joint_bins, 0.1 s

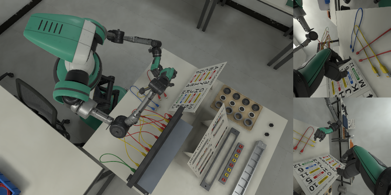R joints 79 26 -30 93 79 -92 -60, 567 -74 401, 56 10 -82, -17 98 0, 16, tips 15 25 124, 15 69 126, 6 44 74, -10 40 66, -22 39 59. L joints 30 33 -19 103 89 -74 -121, 518 88 140, 64 -49 -59, 61 79 1, 16, tips 15 -25 124, 15 -68 126, 6 -44 74, -10 -40 66, -21 -39 59. Torso joints 228. Base. Camera 474 -532 1310, -4 36 -93, 100 9 0

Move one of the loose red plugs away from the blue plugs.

128 129 128 130 126 127 135 42 128 128 128 128 128 128 128 128 128 128 128 128 128 128 128 134 120 119 114 128 124 115 42 128 128 128 128 128 128 128 128 128 128 128 128 128 128 128 128 128 128 128
